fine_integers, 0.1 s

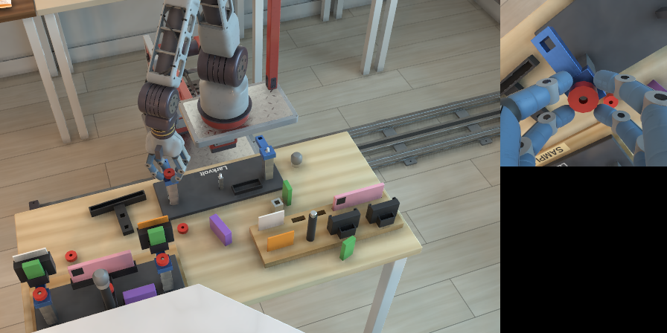R 627 -256 139, 0 0 -100, 55 83 0, 19, tips 18 -17 147, 18 17 147, -18 18 147, -18 -17 146. Base. Camera 1684 -419 1311, -63 23 -74, 35 94 0
62707,-25638,13901,-9023,-30079,57,1851,1836,-1723,14655,1842,1728,14671,-1842,1756,14674,-1842,-1721,14621,0,0,0

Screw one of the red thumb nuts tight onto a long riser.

62745,-25748,13905,-396,-31421,53,1832,1821,-1791,14659,1842,1694,14660,-1842,1765,14697,-1842,-1755,14631,1,4,-2
